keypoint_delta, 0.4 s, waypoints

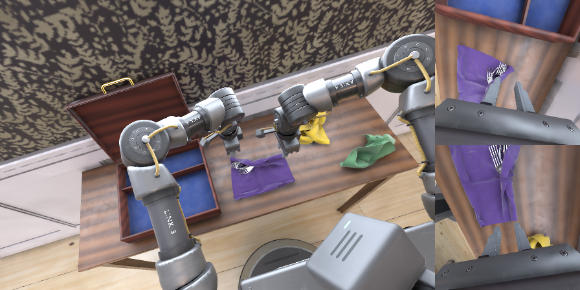R 125 781 405, 0 100 0, -26 0 97, 28. L -61 771 417, 0 100 1, -25 -1 97, 31. Base. Camera 883, -13 86 49, 99 15 0

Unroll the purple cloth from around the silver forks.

R500537487501500500501500500 L498547511525501493478500502
